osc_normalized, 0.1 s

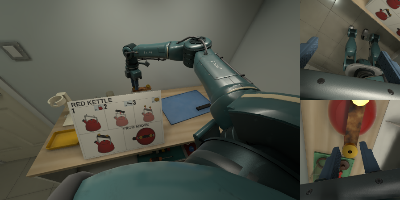R 582 -264 199, 0 0 -100, -100 0 0, 35. L 357 215 499, 0 0 -100, 0 -100 0, 110. Base. Head -34 43. Camera 98 -47 566, 60 -41 -68, -57 -82 0

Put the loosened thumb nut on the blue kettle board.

[-0.002, -0.002, -0.001, 0.005, -0.003, -0.329, 0.36, 0.000, 0.000, 0.000, 0.000, 0.000, 0.000, -1.00, 0.000, 0.000, 0.000, 0.000, 0.000]
